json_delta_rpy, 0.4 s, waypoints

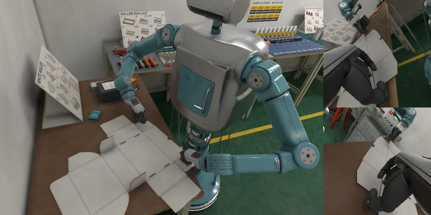R 314 -170 14, 1 17 -98, 3 98 17, 17, tips 17 24 107, 17 70 108, 6 44 75. L 311 182 14, 1 -18 -98, -4 98 -18, 17, tips 17 -25 107, 17 -70 107, 6 -43 74. Base. Camera 789 501 766, -53 -58 -62, -77 64 7

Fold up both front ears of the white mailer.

{"right": {"position": {"x": -0.7, "y": 0.9, "z": -16.2}, "thumb": {"thumb_x": 0.1, "thumb_y": 0.0, "thumb_z": 0.1}, "index": {"index_x": 0.0, "index_y": 0.1, "index_z": 0.1}, "middle": {"middle_x": 0.0, "middle_y": -0.1, "middle_z": 0.6}}, "left": {"position": {"x": -1.1, "y": -1.9, "z": -16.1}, "thumb": {"thumb_x": 0.2, "thumb_y": 0.6, "thumb_z": 0.1}, "index": {"index_x": -0.4, "index_y": 0.7, "index_z": 0.6}, "middle": {"middle_x": 0.0, "middle_y": 0.0, "middle_z": 0.5}}, "base": {"forward": -0.2, "left": 0.0, "turn_left": 0.0}}
